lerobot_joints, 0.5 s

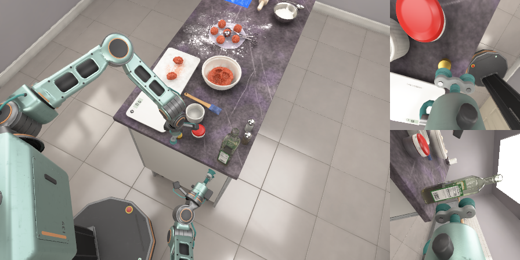R joints 69 19 52 87 -55 29 -20, 616 19 1022, 79 61 -1, 0 1 100, 40. L joints 101 28 45 94 50 -7 114, 534 248 948, 0 1 -100, -64 -77 0, 40. Torso joints 837. Camera 421 -239 2001, 18 42 -89, 95 -31 4
{"right_j1.pos": 69.3, "right_j2.pos": 19.0, "right_j3.pos": 51.7, "right_j4.pos": 86.9, "right_j5.pos": -55.3, "right_j6.pos": 28.8, "right_j7.pos": -20.0, "right_grip.pos": 100, "left_j1.pos": 100.7, "left_j2.pos": 28.3, "left_j3.pos": 45.2, "left_j4.pos": 93.7, "left_j5.pos": 50.2, "left_j6.pos": -6.9, "left_j7.pos": 114.2, "left_grip.pos": 100, "t1.pos": 837.2}

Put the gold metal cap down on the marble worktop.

{"right_j1.pos": 69.4, "right_j2.pos": 19.0, "right_j3.pos": 51.8, "right_j4.pos": 87.0, "right_j5.pos": -55.3, "right_j6.pos": 28.9, "right_j7.pos": -20.0, "right_grip.pos": 100, "left_j1.pos": 110.9, "left_j2.pos": 33.8, "left_j3.pos": 46.8, "left_j4.pos": 106.3, "left_j5.pos": 56.0, "left_j6.pos": -8.4, "left_j7.pos": 118.4, "left_grip.pos": 100, "t1.pos": 837.0}
